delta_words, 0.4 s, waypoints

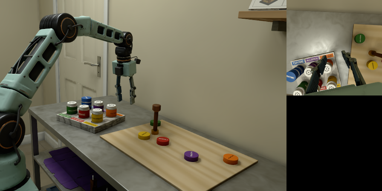R -66 329 1188, 7 99 12, 85 0 -52, 61. Base. Camera 450, 1 25 97, 100 -5 0

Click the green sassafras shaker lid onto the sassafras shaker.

R right 94 down 19 near 31 cw 3
